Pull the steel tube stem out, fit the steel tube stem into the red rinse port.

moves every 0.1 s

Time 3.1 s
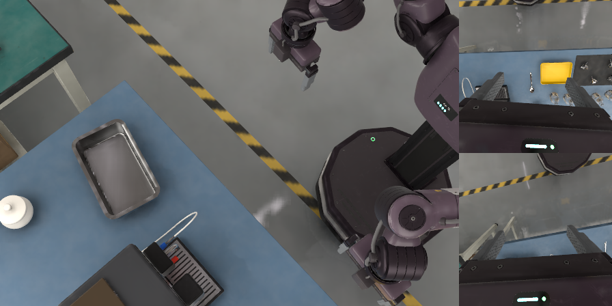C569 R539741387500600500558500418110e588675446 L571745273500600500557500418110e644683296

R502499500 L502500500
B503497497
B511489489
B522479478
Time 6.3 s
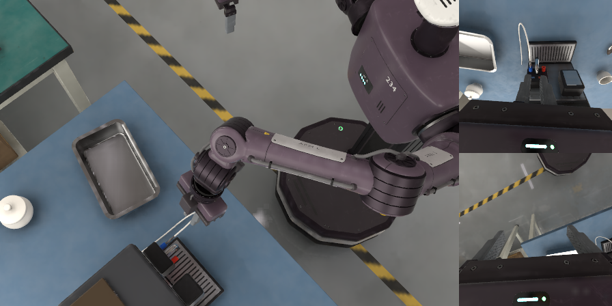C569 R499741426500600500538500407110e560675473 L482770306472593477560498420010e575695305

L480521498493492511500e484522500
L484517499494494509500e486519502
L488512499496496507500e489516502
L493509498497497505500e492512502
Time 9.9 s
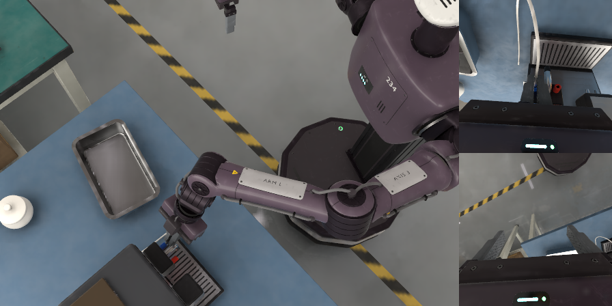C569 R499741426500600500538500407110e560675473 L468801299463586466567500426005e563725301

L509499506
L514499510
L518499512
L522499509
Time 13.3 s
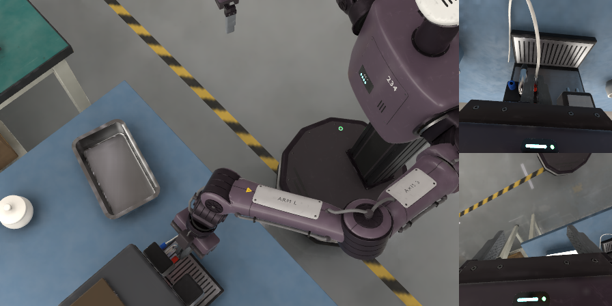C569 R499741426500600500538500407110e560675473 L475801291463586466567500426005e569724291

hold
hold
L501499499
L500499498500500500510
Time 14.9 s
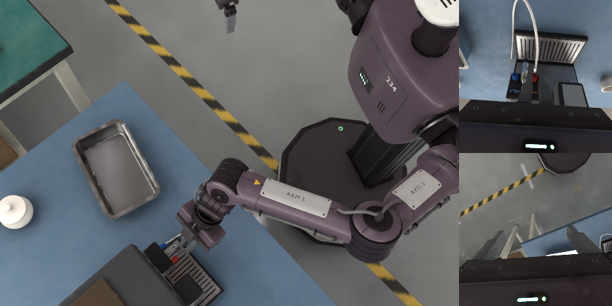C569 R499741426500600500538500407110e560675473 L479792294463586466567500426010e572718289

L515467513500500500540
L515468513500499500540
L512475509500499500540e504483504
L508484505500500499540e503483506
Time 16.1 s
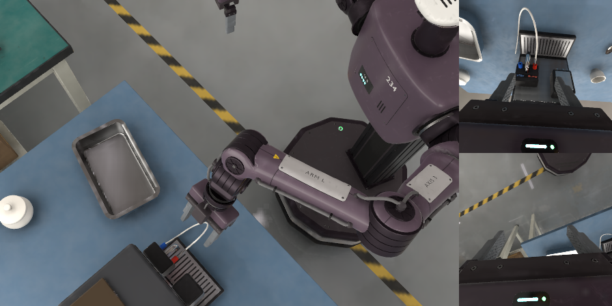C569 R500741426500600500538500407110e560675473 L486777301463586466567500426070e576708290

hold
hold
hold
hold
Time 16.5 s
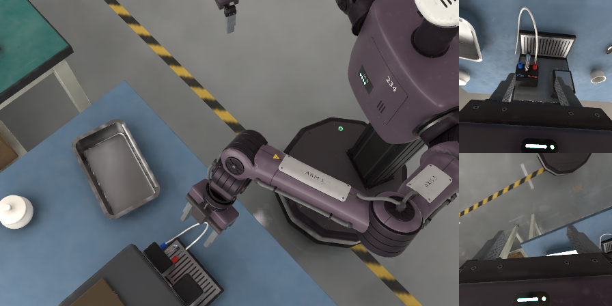C569 R500741426500600500538500407110e560675473 L486777300463586466567500426070e576708290

done
